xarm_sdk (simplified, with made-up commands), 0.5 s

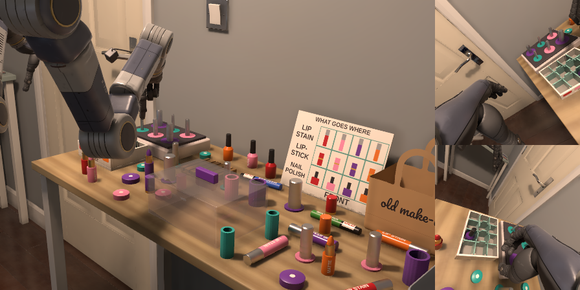R 485 67 155, -1 3 -100, 45 89 2, 22, tips 14 28 125, 24 65 125, 6 65 126, -10 41 65, -21 39 60. L 382 378 192, 0 0 -100, -100 0 0, 96, tips 15 12 123, 21 -106 124, 4 -106 125, -13 -107 122, -28 -104 102. Base. Camera -341 -1016 539, 68 65 -33, 70 -72 2
right.set_servo_cartesian([484.8, 66.6, 155.2, 178.8, -1.2, 153.5])
right.set_gripper_position(196)
right.move_thumb(14.5, 28.1, 124.5)
right.move_index(24.0, 64.9, 125.4)
right.move_middle(5.9, 65.4, 125.7)
right.move_ring(-9.8, 40.9, 65.1)
right.move_little(-21.4, 38.8, 59.5)
left.set_servo_cartesian([382.5, 378.5, 191.7, 179.9, 0.0, -90.0])
left.set_gripper_position(850)
left.move_thumb(15.0, 12.0, 123.1)
left.move_index(21.1, -105.7, 124.2)
left.move_middle(4.0, -106.2, 125.3)
left.move_ring(-12.6, -106.9, 121.5)
left.move_little(-28.1, -104.4, 102.2)
base.move(0.0, 0.0, 0.0)

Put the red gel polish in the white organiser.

right.set_servo_cartesian([558.9, -41.8, 155.1, 179.6, -0.5, 144.8])
right.move_thumb(14.6, 27.9, 124.5)
right.move_index(24.0, 64.8, 125.4)
right.move_middle(5.9, 65.5, 125.7)
right.move_ring(-9.9, 40.0, 65.7)
right.move_little(-21.1, 38.8, 59.5)
left.set_servo_cartesian([382.2, 378.6, 191.8, 179.9, 0.0, -90.0])
